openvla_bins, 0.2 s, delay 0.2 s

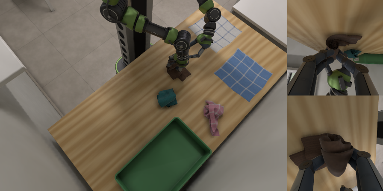R 180 -186 1051, -17 5 98, -48 -87 -4, 10, tips 0 -12 142, 12 15 146, -12 16 146. L 260 -236 1022, -67 61 42, 55 79 -28, 4, tips 0 11 146, 12 -10 147, -12 -10 147. Base. Camera 1750, 1 -33 -94

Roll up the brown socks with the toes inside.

128 127 126 142 119 131 0 128 128 128 128 128 128 128 128 128 128 128 128 128 128 128 9 128 128 128 128 128 128 128 128 128 128 128 128
